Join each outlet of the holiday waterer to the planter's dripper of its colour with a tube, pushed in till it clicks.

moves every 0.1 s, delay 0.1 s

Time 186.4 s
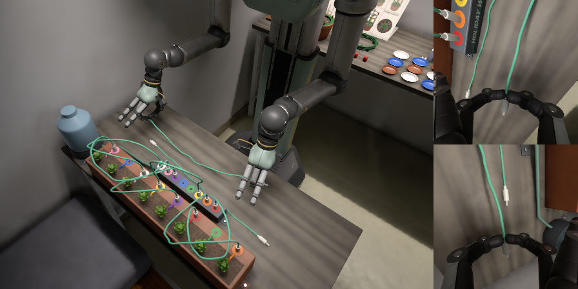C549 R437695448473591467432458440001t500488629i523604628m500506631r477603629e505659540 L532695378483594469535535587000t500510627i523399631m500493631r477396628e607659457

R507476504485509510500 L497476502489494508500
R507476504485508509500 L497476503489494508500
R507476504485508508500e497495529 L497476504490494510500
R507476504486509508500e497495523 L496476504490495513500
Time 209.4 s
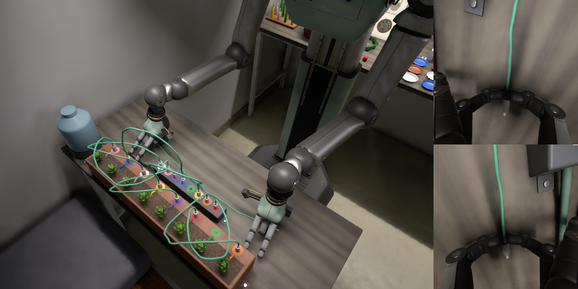C549 R446714428490599491426487434002t500488627i523602629m500507630r477600631e521655491 L541714348493599489548513587002t500512627i523399631m500493631r477398629e612654414

Rm500472475r500492506 Lt500482488i500507505m500529474r500506505
R501502501500500499500i500494505m500472476r500492506 Li500508506r500506505
R502502501i500493506m500473478 Li500506505r500506505
Ri500492506m500472477 Lt500483489i500507504r500507505
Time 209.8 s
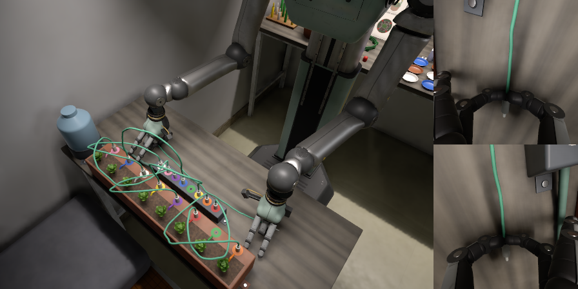C549 R446714428489599491426486434000t500490627i523598633m500506629r477598633e522655491 L541714348493599489548513587000t500511626i523407637m500494629r477404635e612654414

Rt500518488i500492506m500472476 Lt500484491i500507504m500526479
Lt500486492i500505503m500524482r500503502
R503500502 L502499500t500488494i500505503m500521485r500502501
R503496502t500519487i500492506m500471475r500494505 L501495500t500490496i500503502m500518488
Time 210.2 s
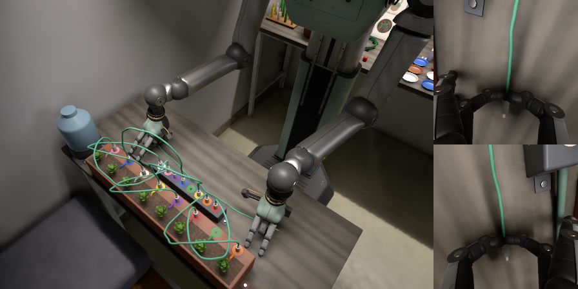C549 R446714428489599490426485435000t500490627i523597635m500506630r477596634e522655491 L541714348493599489548513587000t500511627i523414641m500494630r477411640e613654414

R504490500 L500489501t500492497i500501500m500515491r500500499
R505485499m500471474r500493505 L498484502t500494498i500497498m500512493r500499499
R504484499 L498484503t500496499i500496497m500509495r500499499
R503487498500500500500 L498487502t500497499i500494497m500507496r500498499
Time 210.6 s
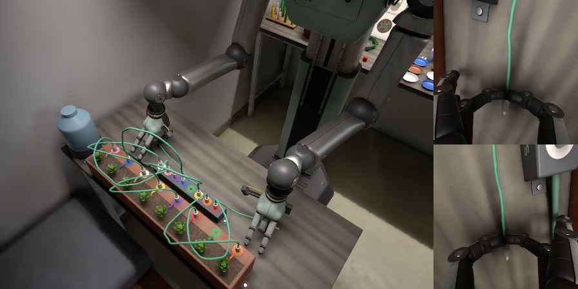C549 R447710428490599491426487434000t500490628i523590639m500506630r477590639e522655491 L540710349493599489548513587000t500511628i523415641m500493631r477411639e613654414

R502493498 L499493501i500495497r500497498
Rt500519486m500470473r500498501 L500497501i500495497r500497498
Lr500497498
hold
